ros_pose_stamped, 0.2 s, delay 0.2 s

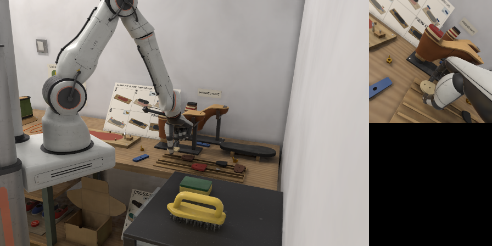R 565 13 54, 1 0 -100, 88 47 1, 23, tips 21 36 176, 22 99 178, 9 62 91, -14 58 81, -31 58 73. Base. Camera -328 -963 577, 67 69 -29, 72 -69 5
pose: {position: {x: 0.5648, y: 0.0131, z: 0.0544}, orientation: {x: 0.514, y: 0.858, z: 0.002, w: 0.003}}
gripper: {position: 0.0233}
thumb: {thumb_x: 0.0213, thumb_y: 0.0356, thumb_z: 0.1762}
index: {index_x: 0.0219, index_y: 0.0987, index_z: 0.1775}
middle: {middle_x: 0.0093, middle_y: 0.0617, middle_z: 0.0906}
ring: {ring_x: -0.0137, ring_y: 0.0584, ring_z: 0.0807}
little: {little_x: -0.0307, little_y: 0.0583, little_z: 0.0732}
base: {forward: 0.0000, left: 0.0000, turn_left: 0.000}

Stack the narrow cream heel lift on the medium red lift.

pose: {position: {x: 0.5635, y: 0.0483, z: 0.1307}, orientation: {x: 0.513, y: 0.858, z: 0.001, w: 0.002}}
gripper: {position: 0.0093}
thumb: {thumb_x: 0.0221, thumb_y: 0.0448, thumb_z: 0.1744}
index: {index_x: 0.0228, index_y: 0.0900, index_z: 0.1757}
middle: {middle_x: 0.0093, middle_y: 0.0639, middle_z: 0.0893}
ring: {ring_x: -0.0147, ring_y: 0.0599, ring_z: 0.0803}
little: {little_x: -0.0308, little_y: 0.0594, little_z: 0.0720}
